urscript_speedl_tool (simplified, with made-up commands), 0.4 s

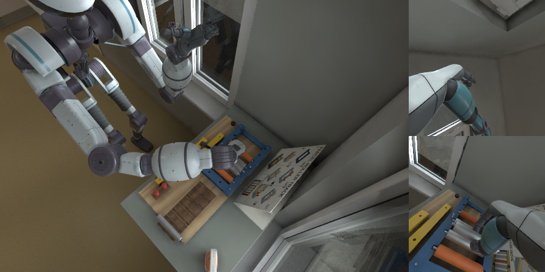R 145 1018 454, -2 100 -1, 71 2 71, 22, tips 21 35 153, 29 78 154, 6 78 154. L -42 488 658, -26 -73 -63, -95 30 5, 119, tips 21 14 152, 30 -130 154, 6 -130 154. Base. Camera 1937, 2 87 49, 100 -2 0

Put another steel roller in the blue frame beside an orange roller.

right: speedl(in_tool([0.006, 0.239, -0.001, -0.03, 0.00, 0.01]), a=5)
right: rq_move(239)
right: set_thumb([0.000, 0.000, 0.000])
right: set_index([0.000, 0.000, 0.000])
right: set_middle([0.000, 0.000, 0.000])
left: speedl(in_tool([0.000, 0.000, 0.000, 0.00, 0.00, 0.00]), a=5)
left: rq_move(0)
left: set_thumb([0.000, 0.000, 0.000])
left: set_index([0.000, 0.000, 0.000])
left: set_middle([0.000, 0.000, 0.000])
set_base([0.000, 0.000, 0.000])
